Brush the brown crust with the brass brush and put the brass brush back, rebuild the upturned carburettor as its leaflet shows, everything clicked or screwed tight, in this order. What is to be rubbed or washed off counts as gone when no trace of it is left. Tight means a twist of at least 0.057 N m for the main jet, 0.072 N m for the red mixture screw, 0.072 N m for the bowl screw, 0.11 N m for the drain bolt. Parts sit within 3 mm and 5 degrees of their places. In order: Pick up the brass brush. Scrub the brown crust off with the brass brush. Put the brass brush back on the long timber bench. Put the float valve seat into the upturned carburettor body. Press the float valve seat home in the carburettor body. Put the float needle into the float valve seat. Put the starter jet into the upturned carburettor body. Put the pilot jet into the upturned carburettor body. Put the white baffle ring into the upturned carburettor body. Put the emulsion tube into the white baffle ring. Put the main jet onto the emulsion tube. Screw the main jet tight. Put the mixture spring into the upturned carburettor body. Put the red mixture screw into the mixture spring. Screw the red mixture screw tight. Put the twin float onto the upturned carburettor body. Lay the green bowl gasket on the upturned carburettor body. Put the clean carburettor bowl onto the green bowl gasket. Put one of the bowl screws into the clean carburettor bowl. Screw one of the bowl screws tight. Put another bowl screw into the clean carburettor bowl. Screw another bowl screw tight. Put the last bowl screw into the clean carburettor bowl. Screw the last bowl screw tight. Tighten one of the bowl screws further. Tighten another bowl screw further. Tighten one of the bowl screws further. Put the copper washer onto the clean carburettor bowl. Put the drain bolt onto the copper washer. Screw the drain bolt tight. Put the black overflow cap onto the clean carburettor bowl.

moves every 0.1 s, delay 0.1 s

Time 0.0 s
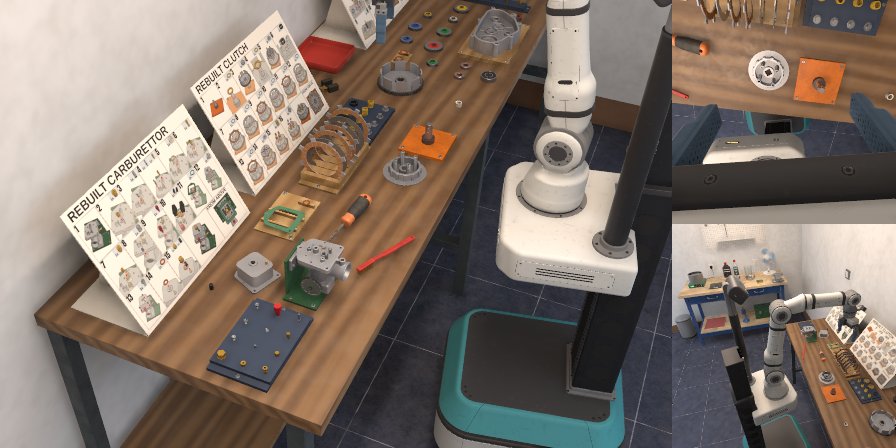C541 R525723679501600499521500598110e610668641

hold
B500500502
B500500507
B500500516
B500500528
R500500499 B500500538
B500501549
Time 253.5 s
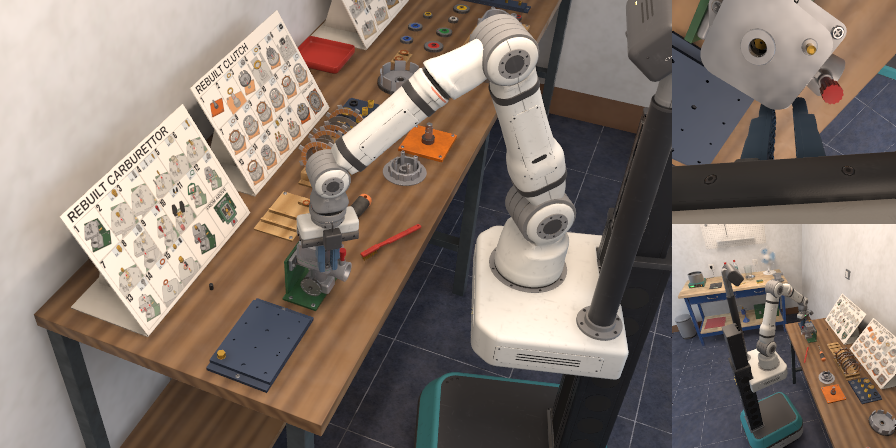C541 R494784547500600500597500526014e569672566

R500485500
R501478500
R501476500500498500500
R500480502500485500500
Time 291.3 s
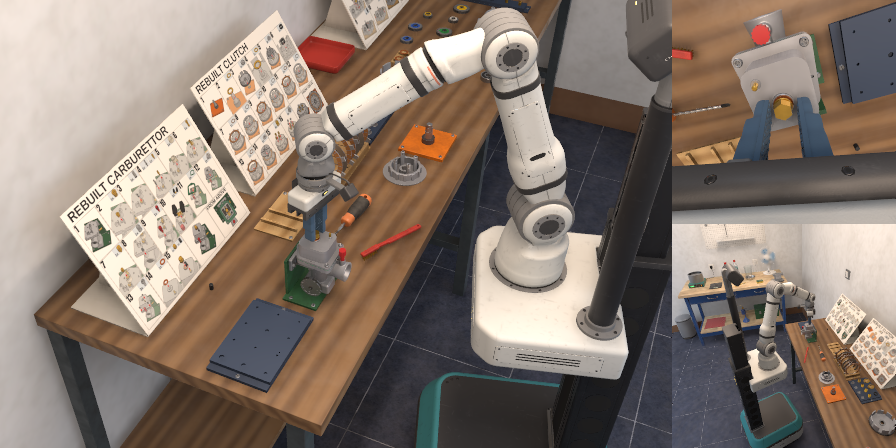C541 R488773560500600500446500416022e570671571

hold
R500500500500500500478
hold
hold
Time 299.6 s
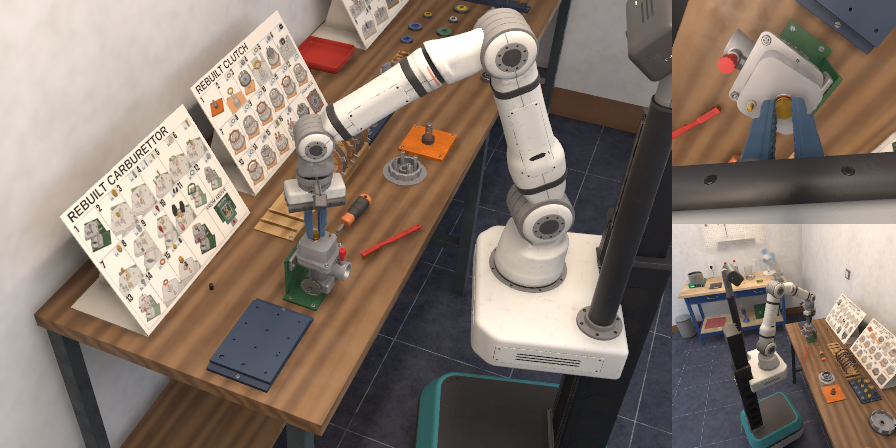C541 R488773560501600500401501487013e570672571

R500500499499556500500
R500500499499556500500
R500500499499556501500
R500500499500556501500
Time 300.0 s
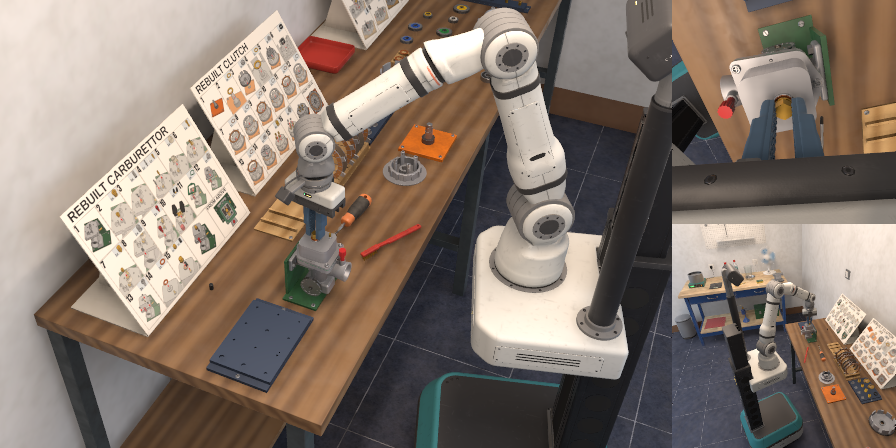C541 R488773560501600500422500563013e570672571

R500500499500555500500
R500500499499555500500
R500500499499555500500
R500500499499556500500
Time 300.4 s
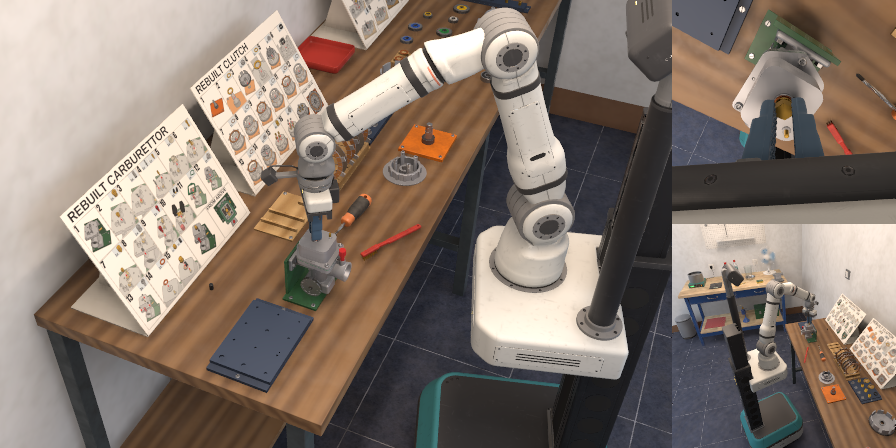C541 R488773560500600500491500600013e570671571

R500500500499556500500
R500500500499555501500
R500500500499555501500
R500500500499555500500
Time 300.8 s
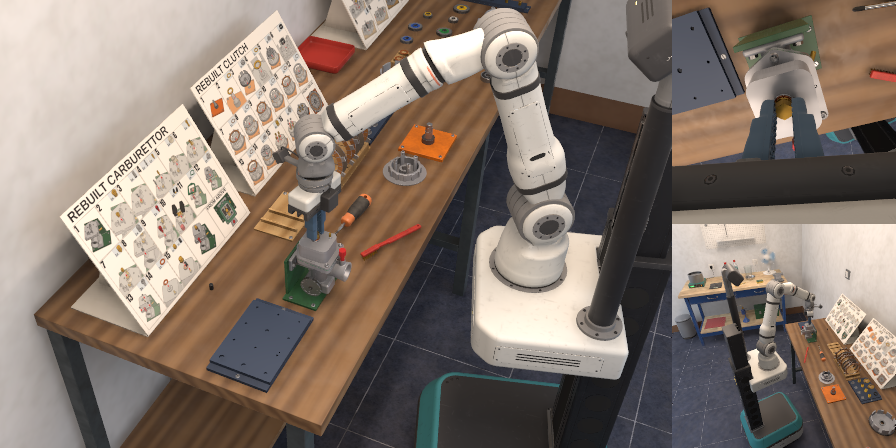C541 R488774560500600500566500575013e570671571

R500500500500555500500
R500500500500556500500
R500500500500556500500
R500500500500555500500
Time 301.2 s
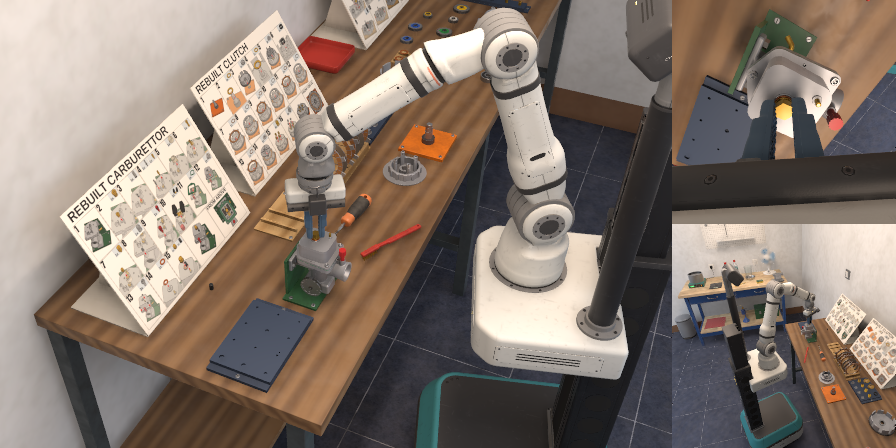C541 R488774560500600500600500505013e570672571

R500500500500555501500
R500500500499555501500
R500500500499552500500
R500500500500533500500
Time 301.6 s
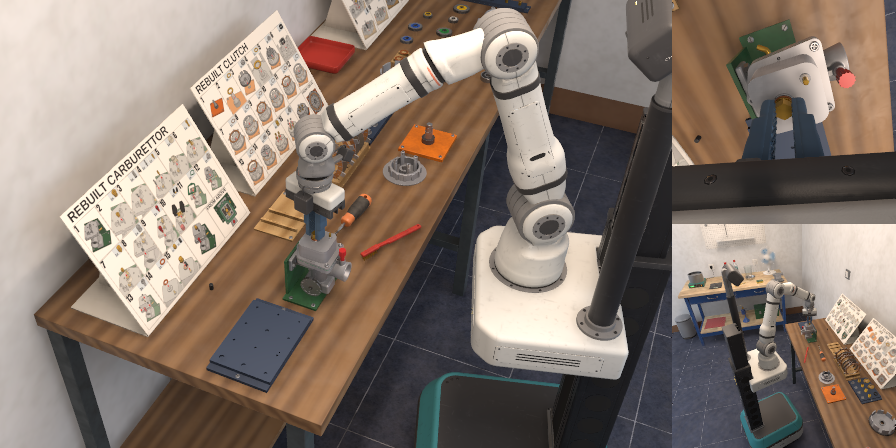C541 R488774560500600500573500431013e570672571

R500500500500513500510
R500500500500502500509
hold
hold
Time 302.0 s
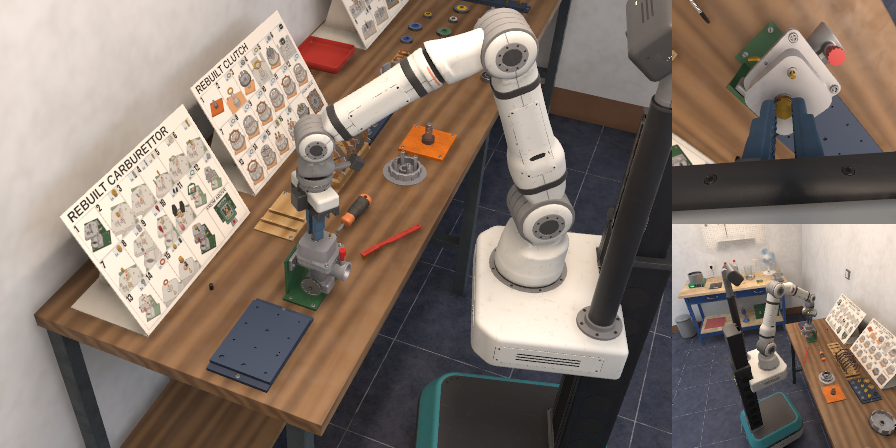C541 R488774560500600500549500413014e570672571

R500499500500496500500
R500499500500478500500
R500500500500457500500
R500500500500447500500
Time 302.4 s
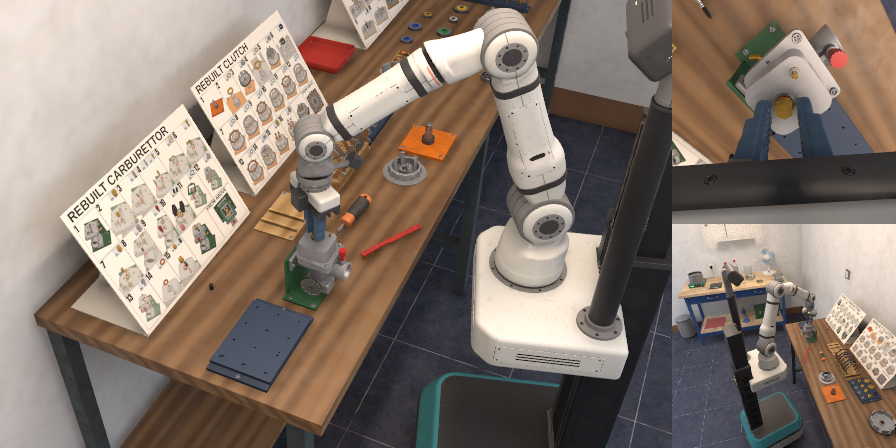C541 R488773560500600500560500420022e570672571

R500500500500445500500
R500500500500445500500
R500500500501445500500
R500500500501445500500
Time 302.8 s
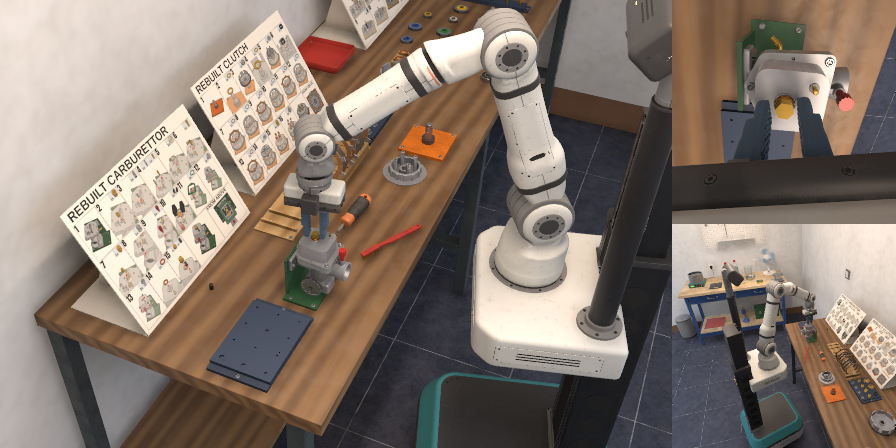C541 R488774560500600500599500486022e570672571

R500499500500444500500
R500499500500444500500
R500500500500445500500
R501500500500445500500
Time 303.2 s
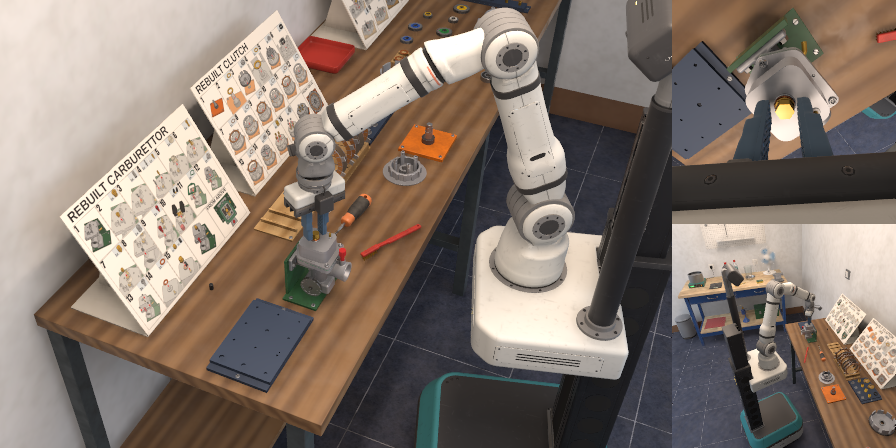C541 R488773560500600500578500562022e570671571

R500500500500445500500
R500500500501445500500
R500500500501445500500
R500500500501445500500
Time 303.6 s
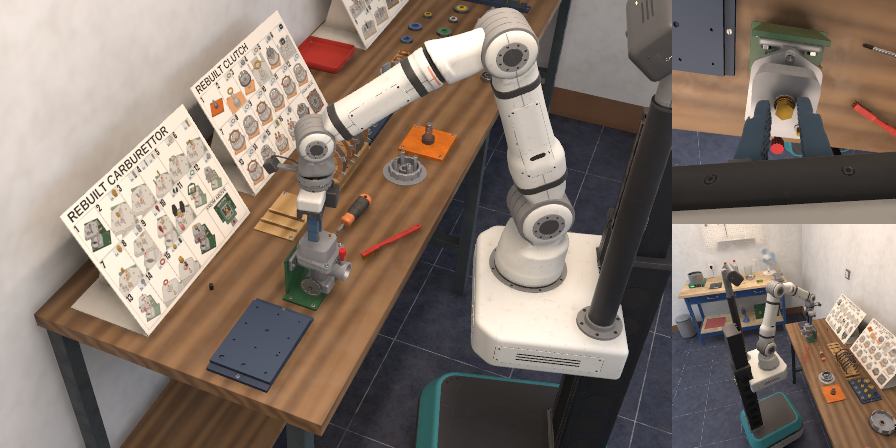C541 R488774560500600500510500599022e570671571

R500499500500445500500
R500500500500444500500
R500500500501444500500
R501500500501445500500
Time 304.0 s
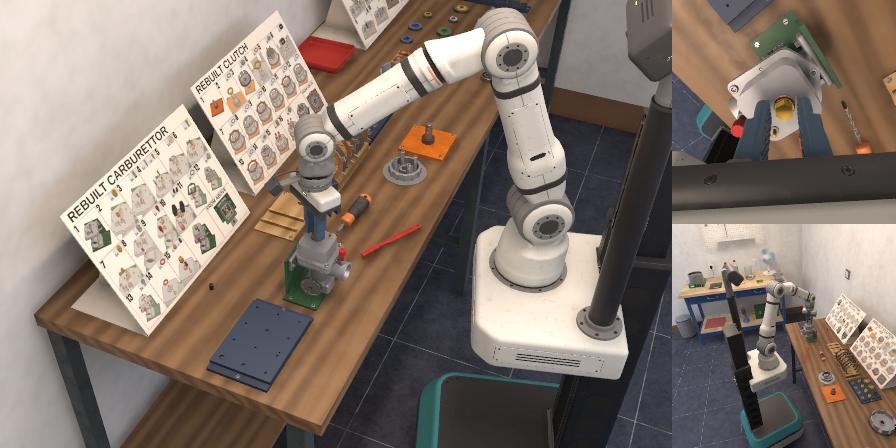C541 R488774560500600499435500576022e570671571

R501499500501445500500
R500500500500445500500
R500500500500445500500
R500500500501445500500
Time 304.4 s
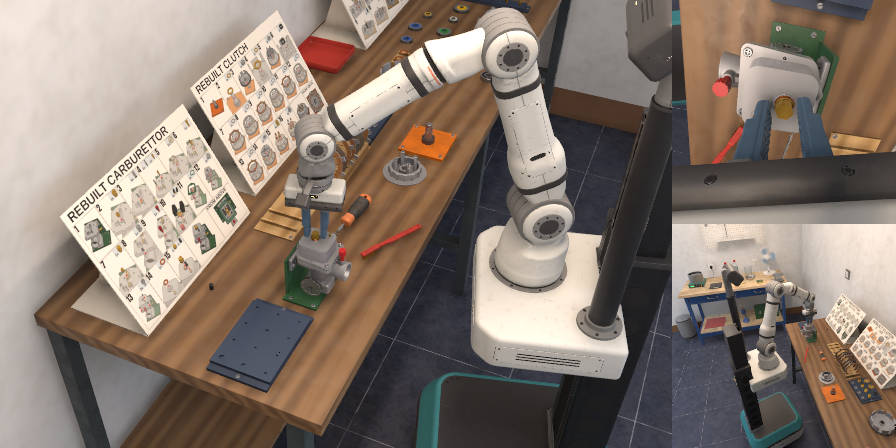C541 R488773560500600500400500506022e570671571

R500500500501444500500
R500500500500444500500
R500500500500449500500
R500499500500467500500
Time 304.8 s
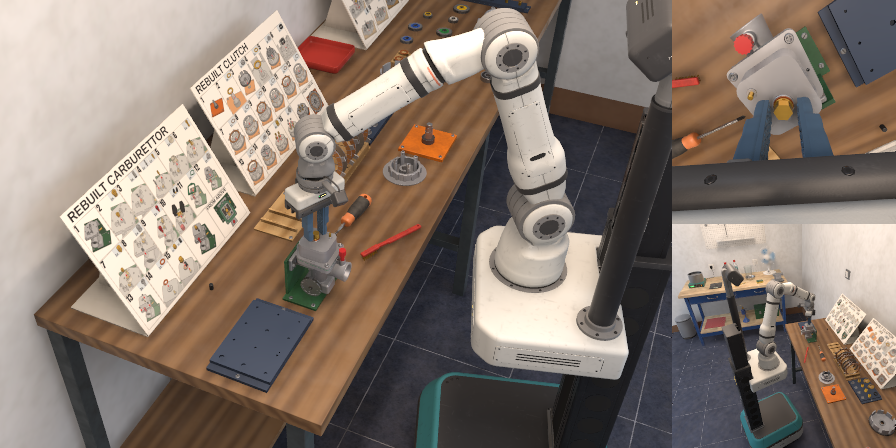C541 R488774560500600500427500432022e570672571

hold
R500500500
R500500500500500500478
R500500500
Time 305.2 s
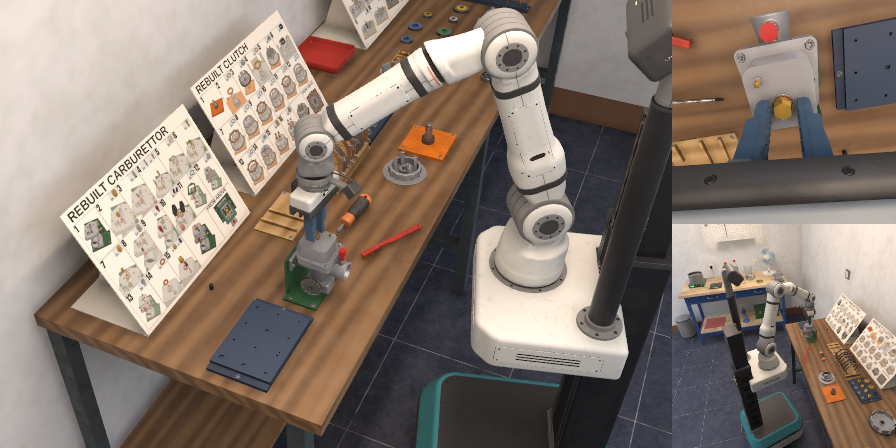C541 R488773560500600500450500414022e570672571

hold
hold
hold
hold
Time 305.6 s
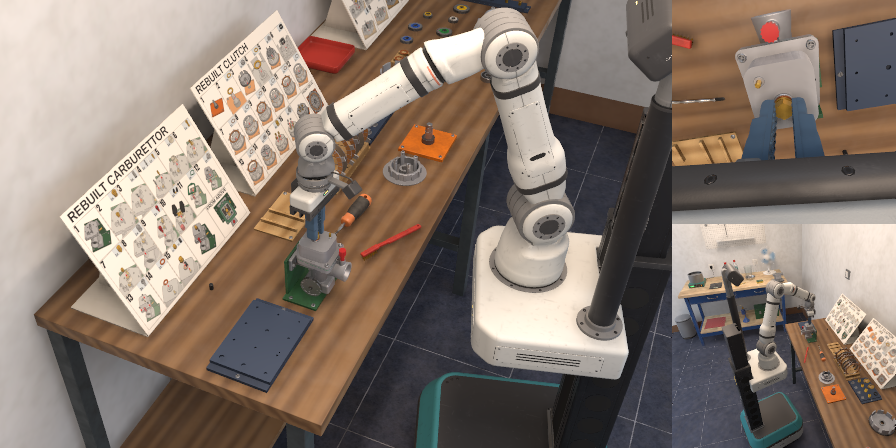C541 R488773560500600500450500413013e570672571

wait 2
R500500499500523500500
R500500499500545500500
R500500499500555500500
R500500499500556500500
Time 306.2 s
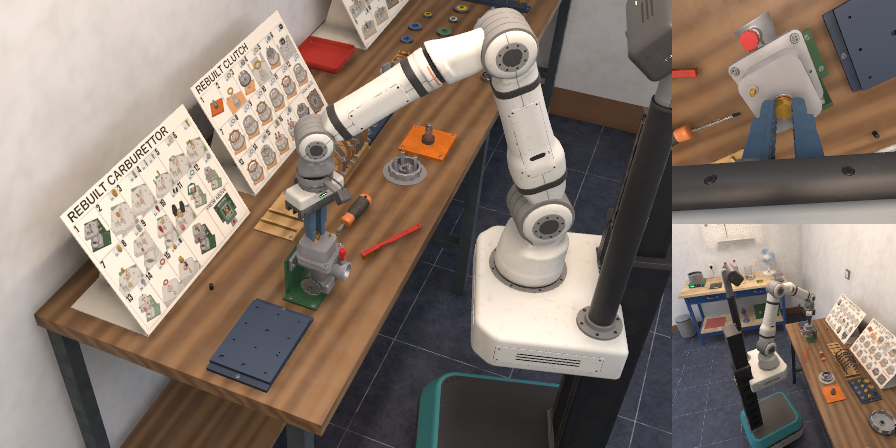C541 R488773560500600500420500440013e570672571

R500500499500556500500
R500500499499556500500
R500500499499556500500
R500500499500556500500
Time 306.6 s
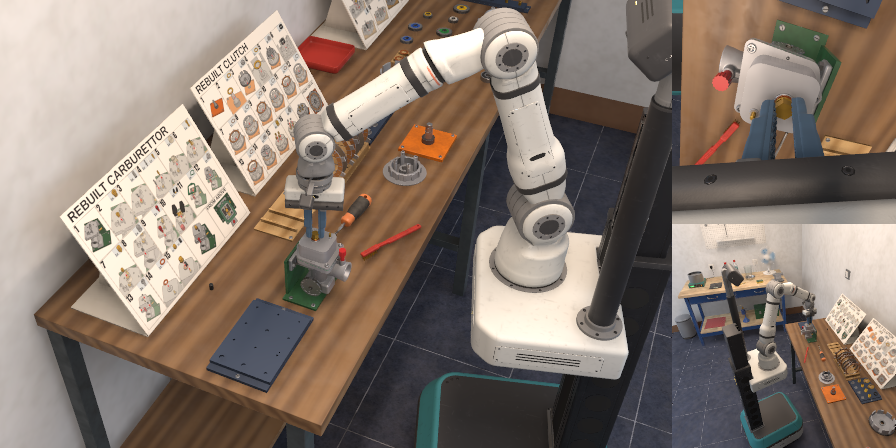C541 R488774560501600500401501517013e570672571

R500500499500556500500
R500500499499556500500
R500500499499556501500
R500500499499555501500
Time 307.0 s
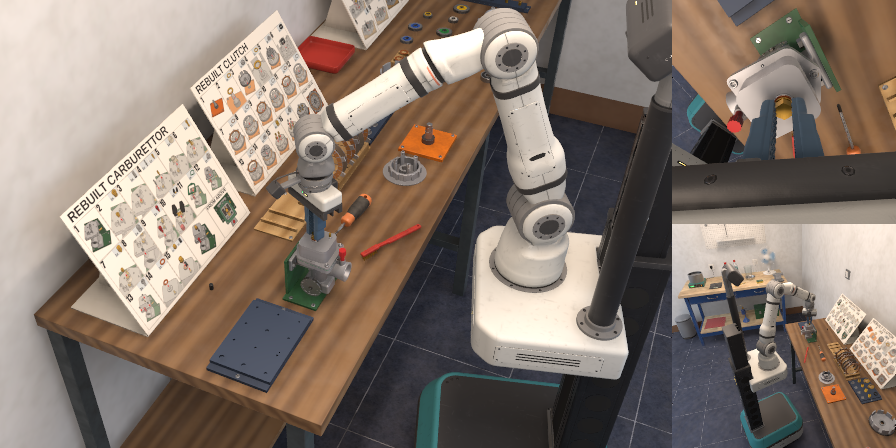C541 R488774560501600500444500583013e570672571

R500500499500555500500
R500500499499555500500
R500500499499555500500
R500500499499556500500
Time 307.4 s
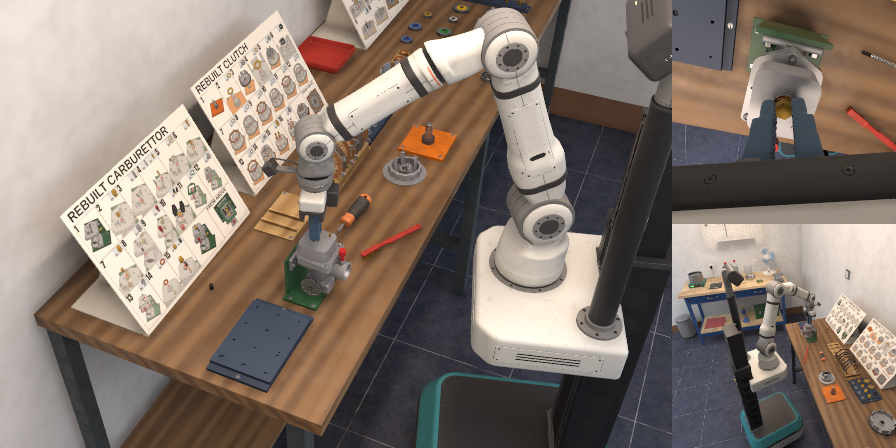C541 R488774560500600500521500598013e570671571

R500500500499556500500
R500500500499555500500
R500500500499555500500
R500500500500555500500
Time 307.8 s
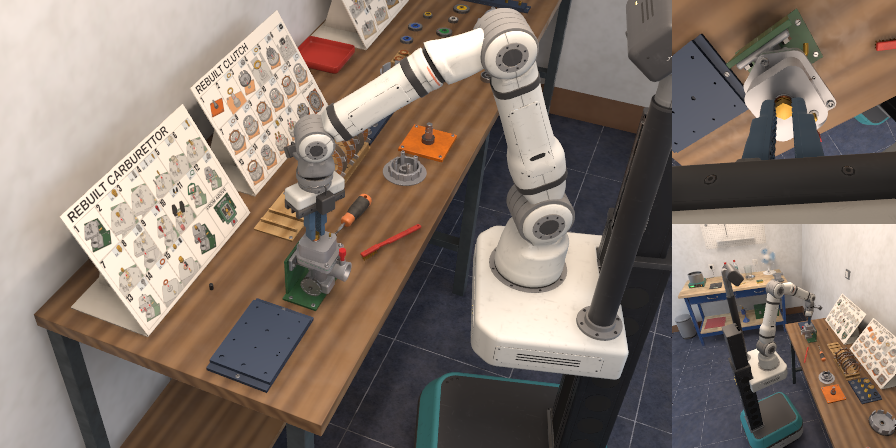C541 R488774560500600500585500552013e570672571

R500500500500555500500
R500500500500556501500
R500500500500556501500
R500500500500555500500
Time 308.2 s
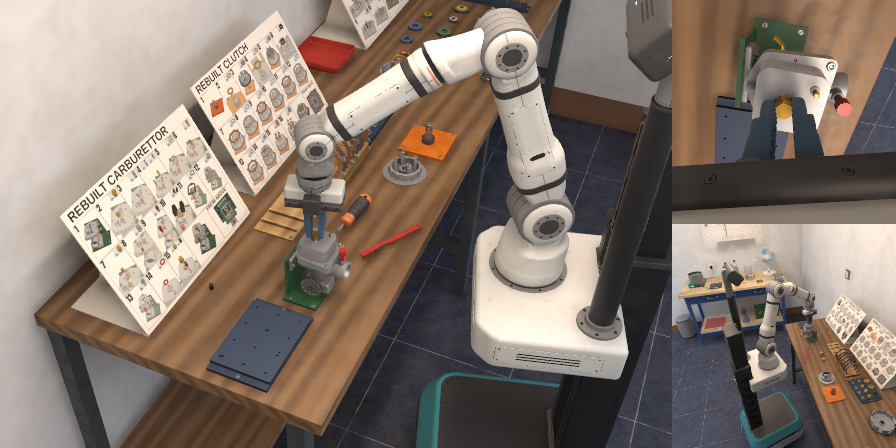C541 R488774560500600500597500474013e570672571

R500500500499555500500
R500500500499552500500
R500500500500533500500
R500500500500513500510
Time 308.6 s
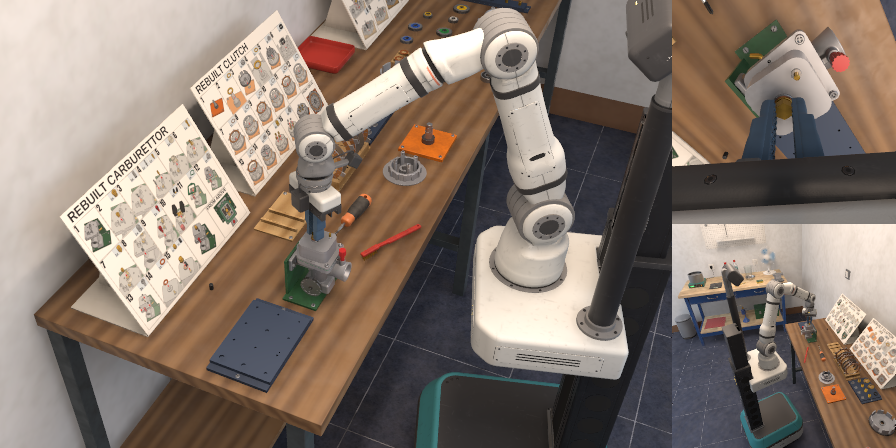C541 R488774560501600500553500415013e570672571

R500500500500502500509
hold
hold
R500500500500496500500
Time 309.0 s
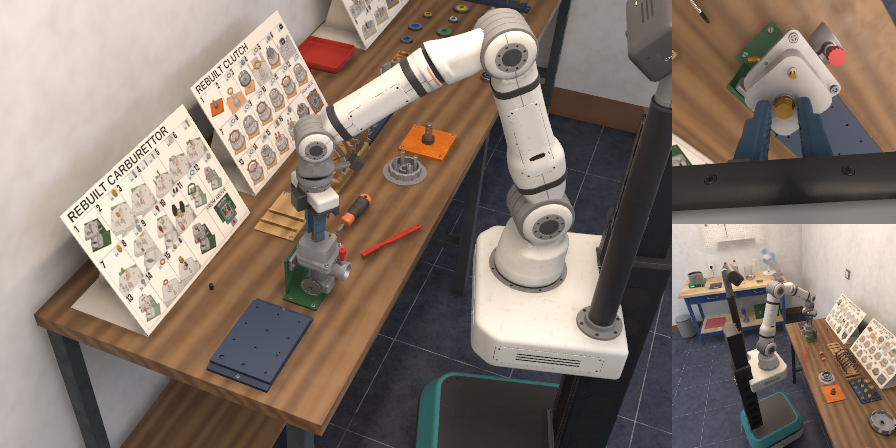C541 R488774560501600500549500413022e570672571

R500500500500479500500
R500500500500460500500
R500500500500450500500
R500500500501448500500
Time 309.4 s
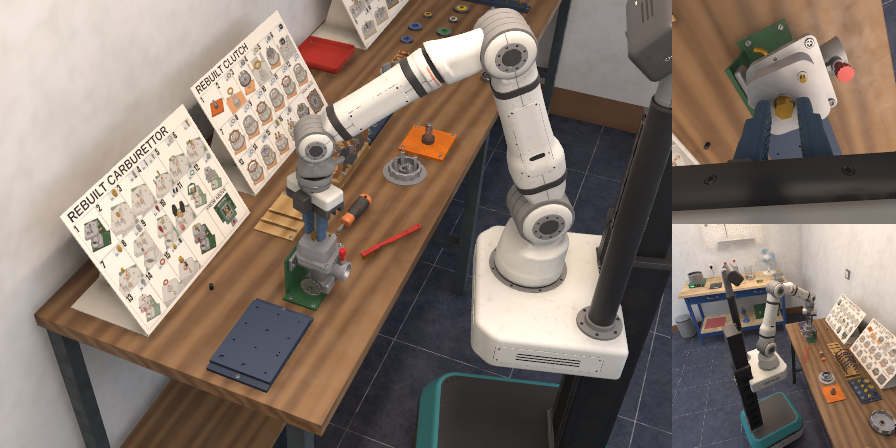C541 R488774560501600500579499438022e570672571

R500500500501448500500
R500499499500448500500
R500499500500447500500
R500500500500447500500
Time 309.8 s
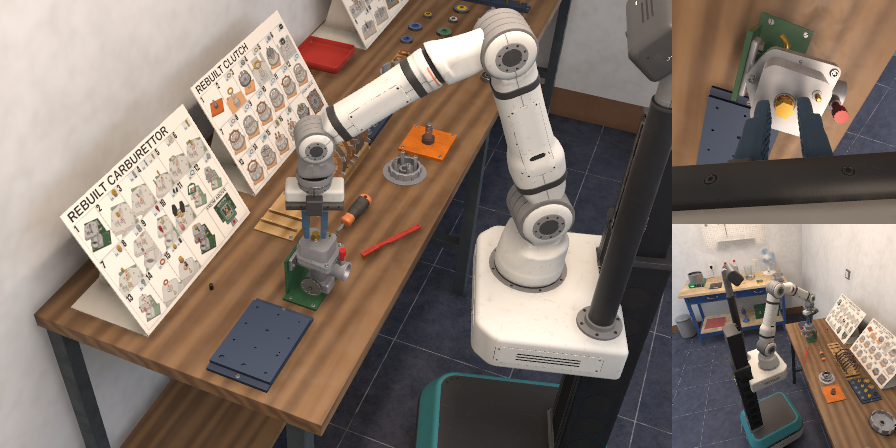C541 R488774560500600500600500509022e570672571

R500500500500448500500
R500500500500448500500
R500500500500448500500
R501500500500448500500
